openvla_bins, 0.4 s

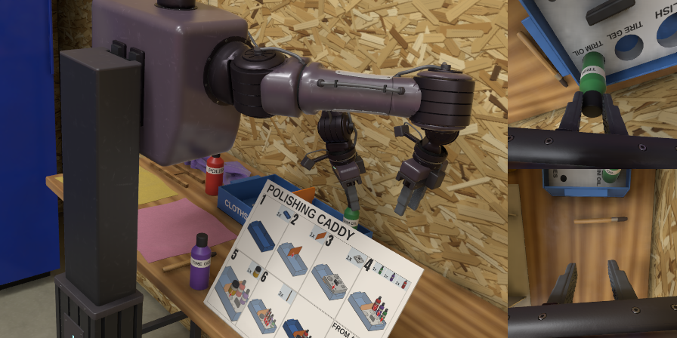R 335 82 1476, -22 83 52, 74 -21 64, 40. L 245 83 1667, 26 87 42, -13 -40 91, 24. Base. Camera 846, 8 -92 -39

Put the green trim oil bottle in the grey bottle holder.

128 128 128 128 128 128 92 127 135 131 128 128 128 0 128 128 128
